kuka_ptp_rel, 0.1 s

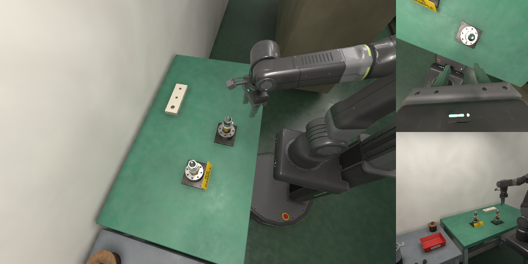R joints -8 2 103 0 75 159, 364 -24 1113, 0 1 -100, 48 -88 0, 56. Torso joints 466. Base. Camera 416 417 1683, 17 -45 -88, -96 -26 -6

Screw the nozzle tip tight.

; hold
